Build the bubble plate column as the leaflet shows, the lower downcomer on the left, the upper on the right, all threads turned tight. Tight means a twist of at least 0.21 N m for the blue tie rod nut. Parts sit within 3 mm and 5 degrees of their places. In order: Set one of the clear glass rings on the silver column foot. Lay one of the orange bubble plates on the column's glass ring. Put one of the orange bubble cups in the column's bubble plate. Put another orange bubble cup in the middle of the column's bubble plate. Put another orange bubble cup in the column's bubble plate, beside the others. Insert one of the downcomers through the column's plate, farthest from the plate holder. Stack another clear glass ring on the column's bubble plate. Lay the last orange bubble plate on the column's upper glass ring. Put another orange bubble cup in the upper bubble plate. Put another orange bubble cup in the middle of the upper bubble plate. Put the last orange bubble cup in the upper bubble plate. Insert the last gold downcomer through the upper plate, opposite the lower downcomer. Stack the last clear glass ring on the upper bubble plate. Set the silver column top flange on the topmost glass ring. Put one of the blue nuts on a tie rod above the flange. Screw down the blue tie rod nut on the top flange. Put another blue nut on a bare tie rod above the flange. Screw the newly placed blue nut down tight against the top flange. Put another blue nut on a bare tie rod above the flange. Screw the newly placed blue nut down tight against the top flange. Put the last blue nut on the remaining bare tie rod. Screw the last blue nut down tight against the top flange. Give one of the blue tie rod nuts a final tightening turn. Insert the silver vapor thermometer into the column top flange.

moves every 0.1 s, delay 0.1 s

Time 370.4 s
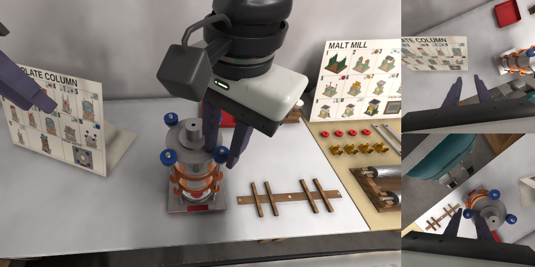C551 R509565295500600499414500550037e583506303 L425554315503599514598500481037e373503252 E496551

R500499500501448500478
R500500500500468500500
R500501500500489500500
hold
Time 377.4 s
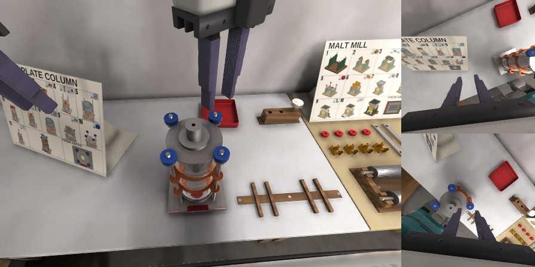C551 R508553317500600499569501572040e580493297 L425554315503599514598500481037e373503252 E496551

R500524505501489500500
R500520502e501505503
R500512500500500500500
hold
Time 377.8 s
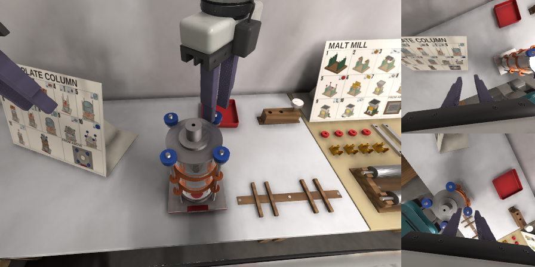C551 R508561319500600500562500578040e581496299 L425554315503599514598500481037e373503252 E496551

hold
hold
R500507500
R500513499500500500475
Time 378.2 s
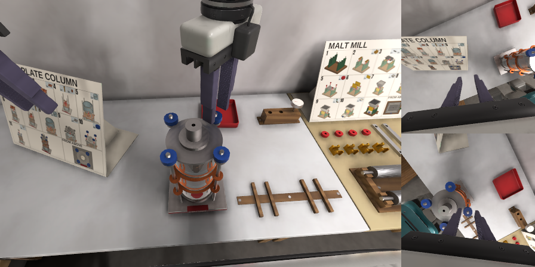C551 R508563319500600500562500578040e581497300 L425554315503599514598500481037e373503252 E496551

R500510499
hold
R500501500
hold
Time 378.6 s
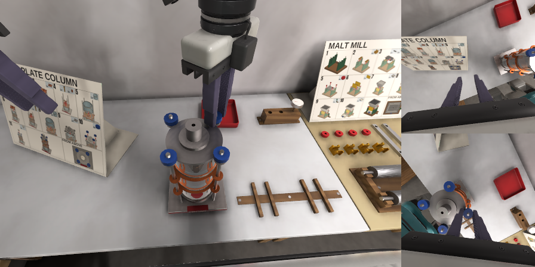C551 R508565318500600500562500578027e581498300 L425554315503599514598500481037e373503252 E496551

hold
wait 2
R500500500500512500500
R500500500500524500500
R500500500500528500500e498491495
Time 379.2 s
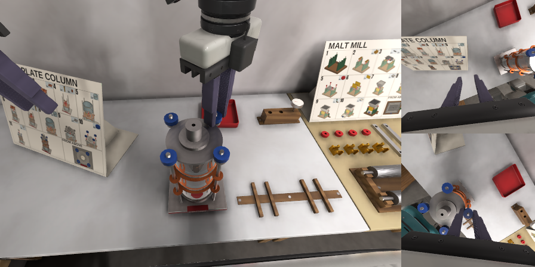C551 R508565318500600500575500566027e581497300 L425554315503599514598500481037e373503252 E496551

R500500500500528500500
R500500500500528500500
R500500500500528500500
R500500500500528500500
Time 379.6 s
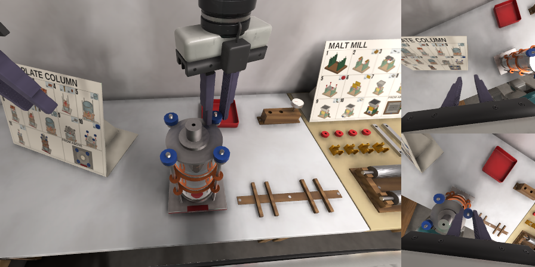C551 R508565318500600500595500530027e580493298 L425554315503599514598500481037e373503252 E496551

R500500501500529500500e497491495
R500500501500529500500
R500500501500527500500
R500500500500518500500
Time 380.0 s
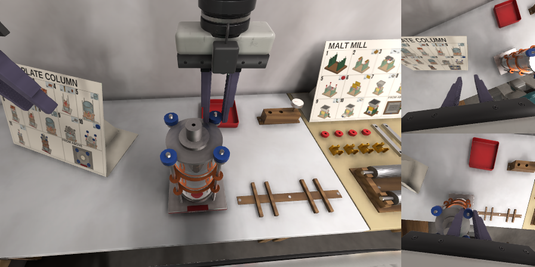C551 R508565318500600500600500491027e579490296 L425554315503599514598500481037e373503252 E496551

hold
R500500500500503500500
hold
R500500500500502500510
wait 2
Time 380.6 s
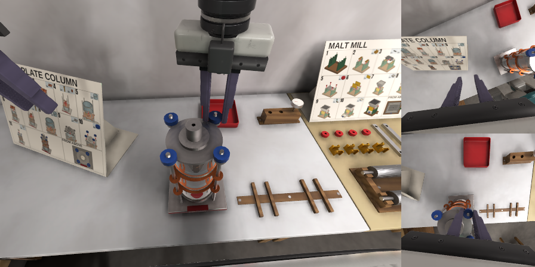C551 R508565318500600500599500485027e579490296 L425554315503599514598500481037e373503252 E496551

hold
hold
hold
hold
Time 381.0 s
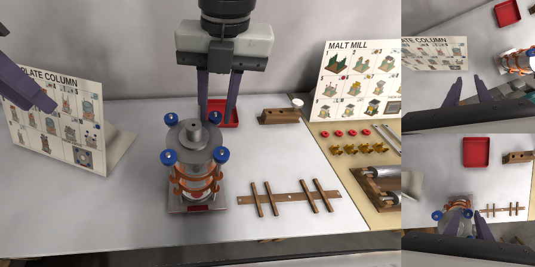C551 R508565318500600500599500483037e579490296 L425554315503599514598500481037e373503252 E496551

hold
R500489500
R500477499
R500469494500499500500e500487490
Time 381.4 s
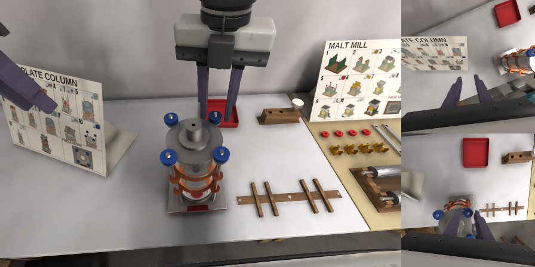C551 R508560318500600500599500483037e579489295 L425554315503599514598500481037e373503252 E496551

R501468487500497500500e501485488
R502475475500491500500e505489488
R503485465500484500500e508493490
R503496461500481499500e508496493
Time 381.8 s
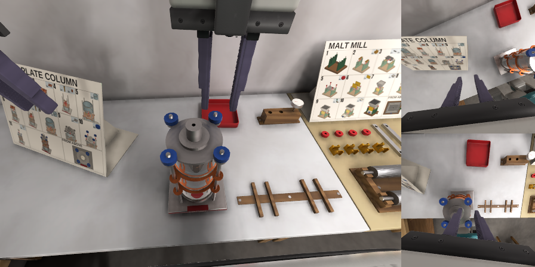C551 R508549308500600500600501497037e582483289 L425554315503599514598500481037e373503252 E496551

R502504463500482500500e507499496
R501516473499487500500e505503501
R501525484499493500500
R500526493
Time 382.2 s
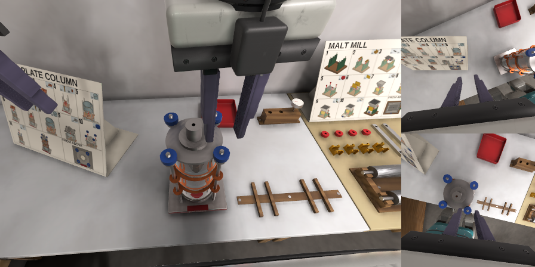C551 R509555296500600501599500517037e584484289 L425554315503599514598500481037e373503252 E496551

R500521498
R500512499
hold
hold
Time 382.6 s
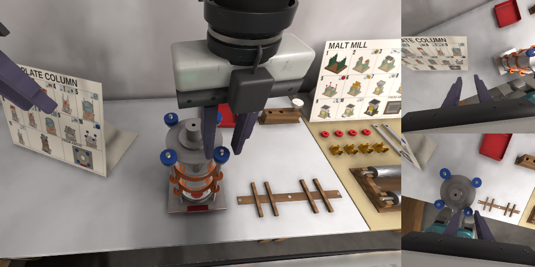C551 R509561295500600500598500517037e584486291 L425554315503599514598500481037e373503252 E496551

hold
R500507500
R500514500500499500478
R500511500
hold
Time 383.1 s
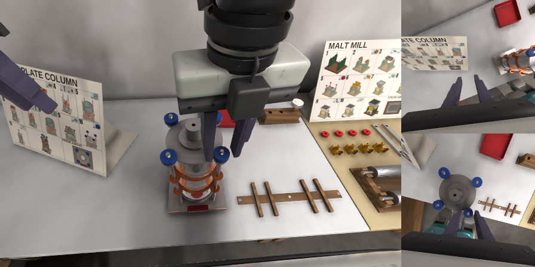C551 R509565295500600500598500518037e584488292 L425554315503599514598500481037e373503252 E496551

hold
hold
hold
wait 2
R500499500500509500500
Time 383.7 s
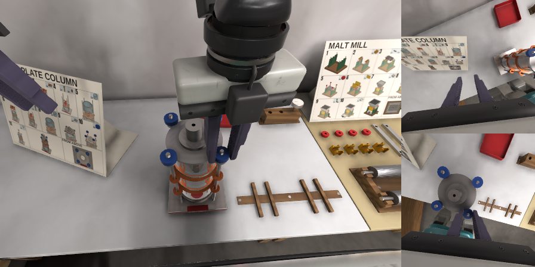C551 R509565295500600500598500518027e584487292 L425554315503599514598500481037e373503252 E496551

R500499500500518500500e498492494
R500499500500522500500
R500499500500521500500
R500499500500514500500
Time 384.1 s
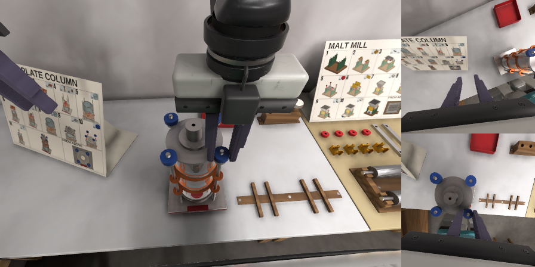C551 R509565295500600500600500492027e583485290 L425554315503599514598500481037e373503252 E496551

hold
hold
R500500500500500500500
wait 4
R500500500500500500510
hold
hold
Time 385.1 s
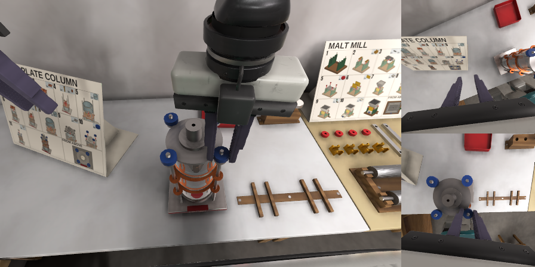C551 R509565295500600500599500488027e583485290 L425554315503599514598500481037e373503252 E496551

hold
hold
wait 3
R500488500
R501475501
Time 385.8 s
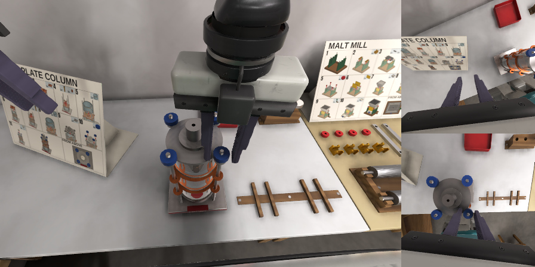C551 R509565295500600500599500488037e583484289 L425554315503599514598500481037e373503252 E496551

R505471504
R509475509500500500523
R517487517
R525500525501501500500e519508497
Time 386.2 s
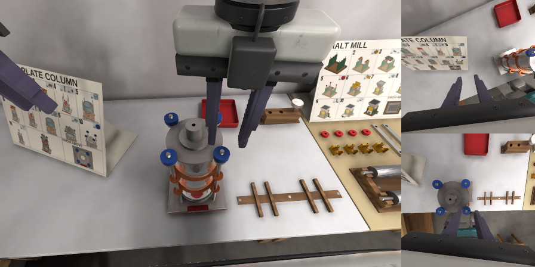C551 R512553298500600500599501489037e588484287 L425554315503599514598500481037e373503252 E496551

R533511533502502499500e524512497
R538516539504503499500
R540519541505504499500
R541519542505505499500
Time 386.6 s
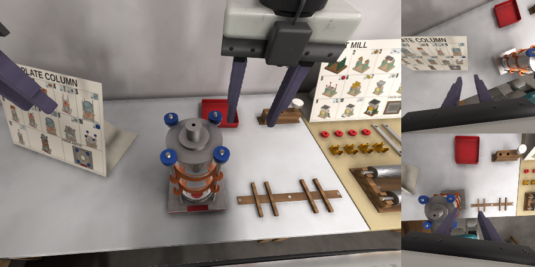C551 R527558313500600504599501485060e600491286 L425554315503599514598500481037e373503252 E496551

R541519542506505498500
R541519542507505498500e519514494
R540519543507506498500e516513495
R541518543507506498500e514514496
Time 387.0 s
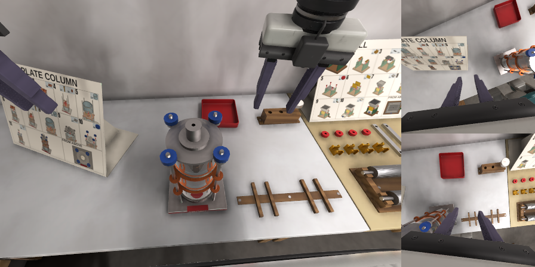C551 R545567331502599512597500477060e608499284 L425554315503599514598500481037e373503252 E496551

R541519543507506498500e512514497
R541518543508506498500
R541518543508506497500
R541518543507506497500
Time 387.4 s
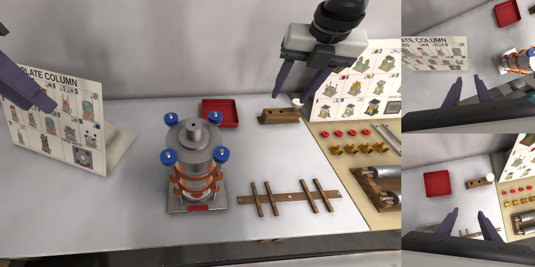C551 R564575350507598521595500469060e613505283 L425553315503599514598500481037e373503252 E496551

R541518543507506497500
R541519542507506498500e500510506
R540520541506505498500
R537520539505504498500
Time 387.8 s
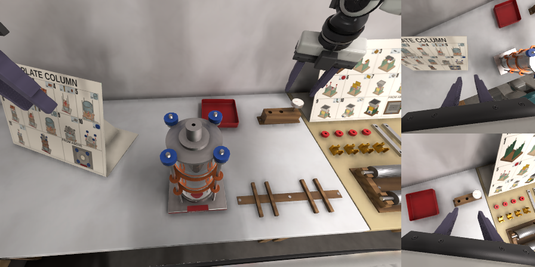C551 R582583368512595528592500460060e613511286 L425554315503599514598500481037e373503252 E496551

R528525531505503498500
R517530521504503498500e499520507
R508528511503502499500
R502522505502501499500
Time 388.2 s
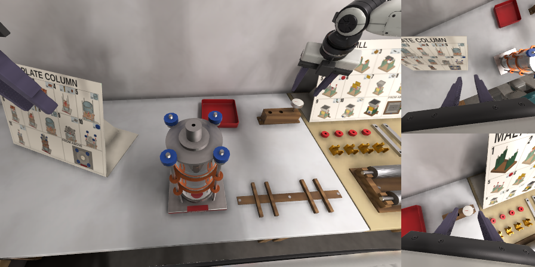C551 R593595379516593532590500456060e612519290 L425554315503599514598500481037e373503252 E496551

R500512501
R499504500501500500500
R500500500
hold
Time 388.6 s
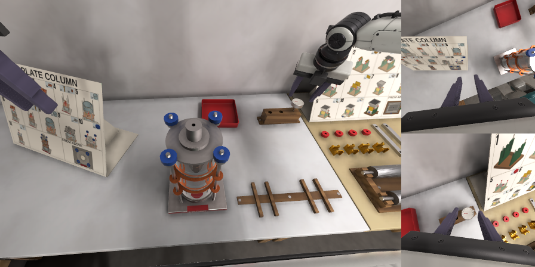C551 R594600380517593533589500455060e612520291 L425554315503599514598500481037e373503252 E496551

R500501500
R500509500
R500518500
R500521501
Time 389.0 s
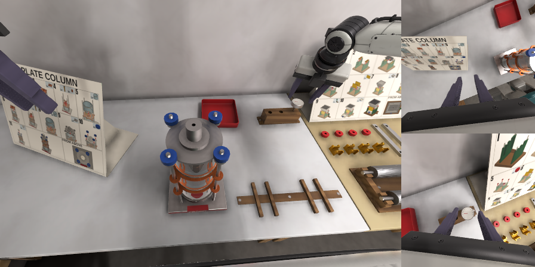C551 R594604380517593533589500455060e612522291 L425554315503599514598500481037e373503252 E496551

R500518500
R500510500
hold
hold
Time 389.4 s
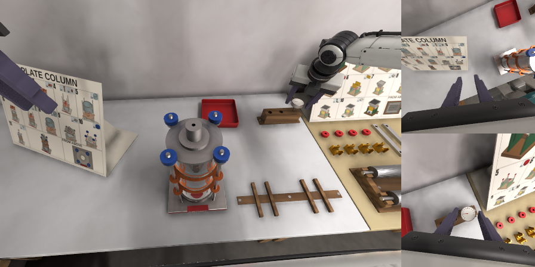C551 R594609380517593533589500455060e612524292 L425554315503599514598500481037e373503252 E496551

R500499500500500500474
hold
R500500500
hold
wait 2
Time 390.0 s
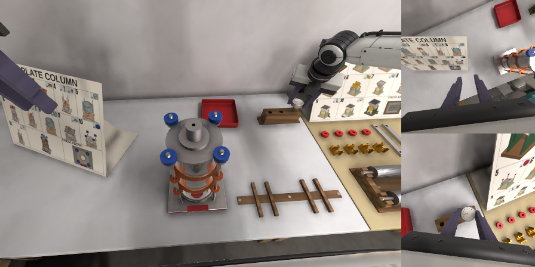C551 R594609380517593533589500455043e612524292 L425554315503599514598500481037e373503252 E496551

hold
hold
R500488500
R500476500
R499468500e501485495
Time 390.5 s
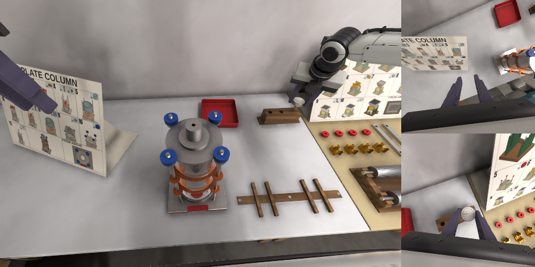C551 R594603380517593534589500455043e612522291 L425554315503599514598500481037e373503252 E496551

R499465499
R495460496
R488458491
R477462482
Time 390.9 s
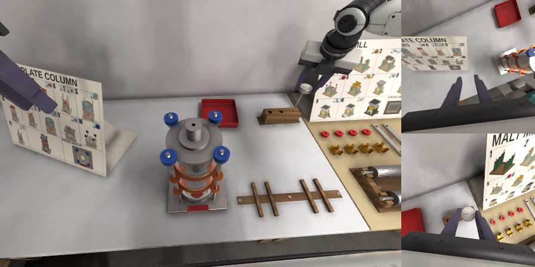C551 R591586378517593534589500455043e613515288 L425554315503599514598500481037e373503252 E496551

R466467474e500480492
R460470469e497479494
R457471467e494480496
R457473467
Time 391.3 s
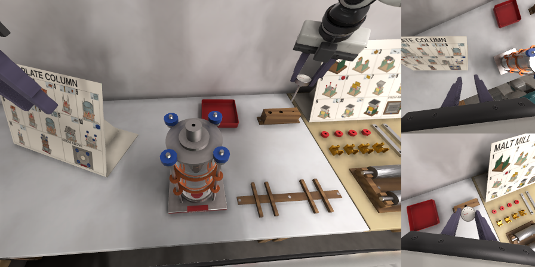C551 R575572365517592534589500455043e612507285 L425554315503599514598500481037e373503252 E496551

R457472467
R456472467
R455472467e482477502
R456472467e479476501
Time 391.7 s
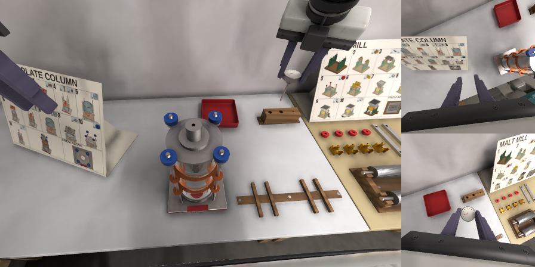C551 R556560351517592534589500455043e606498286 L425554315503599514598500481037e373503252 E496551

R456472467e477476501
R456472467e474477501
R456472467e472476500
R456473467e469477499
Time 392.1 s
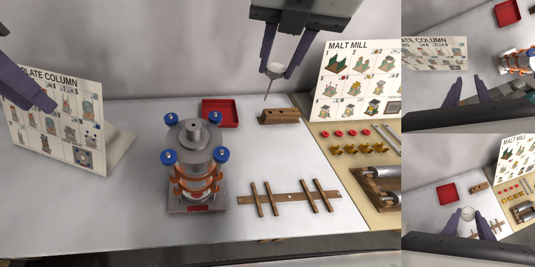C551 R537547336517592534589500455043e595487286 L425554315503599514598500481037e373503252 E496551

R456472467500499500500e467477497
R456472467e465478495
R457472468e464479493
R459474469499500501500e465481492
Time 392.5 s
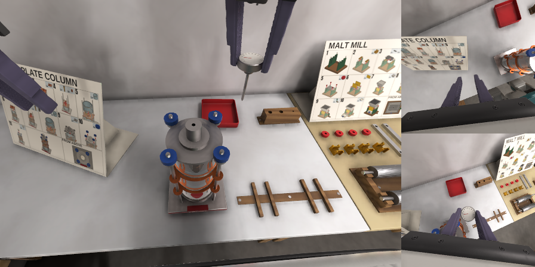C551 R517535322517592534590500456043e579477284 L425554315503599514598500481037e373503252 E496551

R463476472e468484491
R472482479
R482489486
R492495493
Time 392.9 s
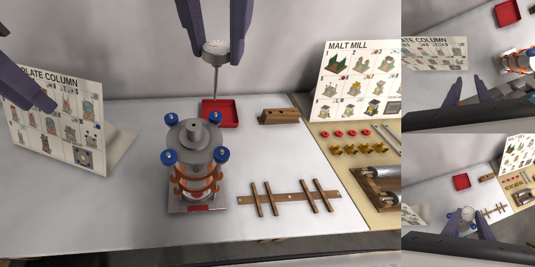C551 R505527312517593534590500456043e568472281 L425554315503599514598500481037e373503252 E496551

R498498499
hold
hold
R492498494
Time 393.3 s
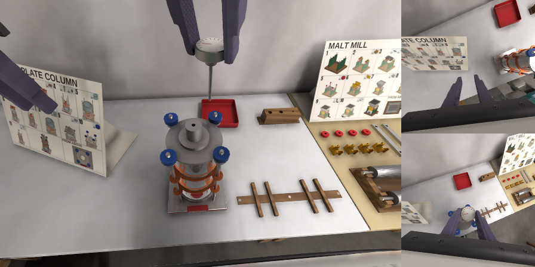C551 R504526312516593533590500456043e567472280 L425554315503599514598500481037e373503252 E496551

R485497489
R485502488499500501500
R488511491
R493519495499500501500
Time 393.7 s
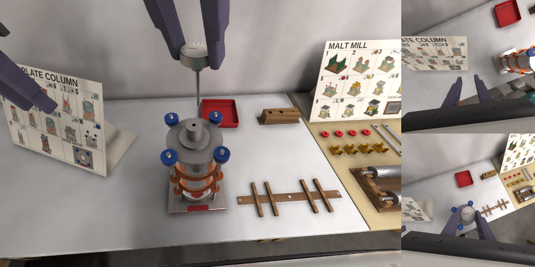C551 R498528307516593533590500456043e562471280 L425554315503599514598500481037e373503252 E496551

R497521497499500501500
R499518498
R500513500e501501501
R500509500
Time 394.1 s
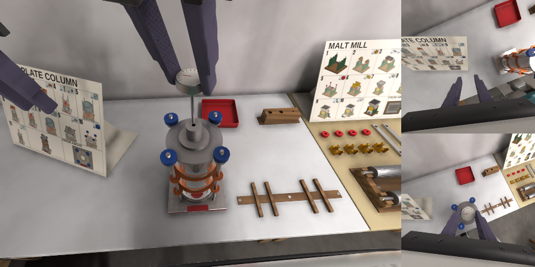C551 R497536307515594532590501456043e562473282 L425554315503599514598500481037e373503252 E496551

R500507500
R500505500
hold
hold
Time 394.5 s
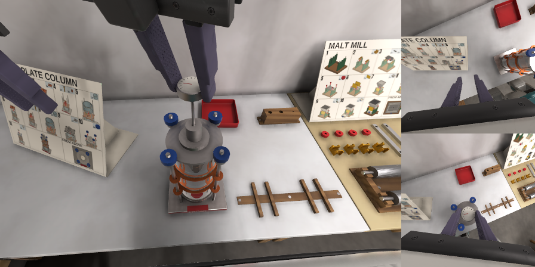C551 R497538307515594532590501456043e562473282 L425554315503599514598500481037e373503252 E496551

hold
R500508499
R500516499
R500520500
R500520500
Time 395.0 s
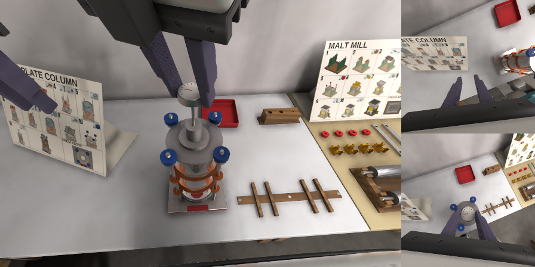C551 R497542307515593532590501456043e562474284 L425554315503599514598500481037e373503252 E496551

R500519500
R500518499
R500515499
R500510500
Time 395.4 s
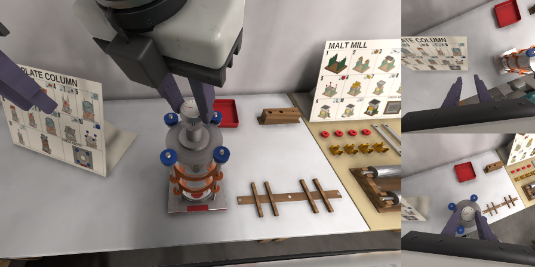C551 R497551307515593532590501456043e561476286 L425554315503599514598500481037e373503252 E496551

R500505500
hold
hold
R500501500499501500511
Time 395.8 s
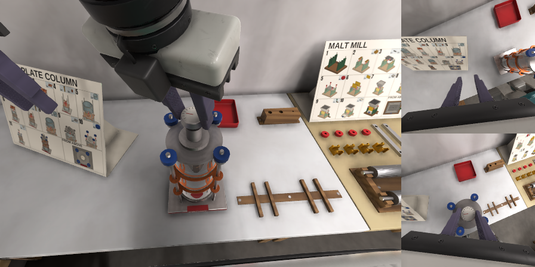C551 R497553307515594532590501456043e561476287 L425554315503599514598500481037e373503252 E496551

hold
R500501500500500500500
hold
hold
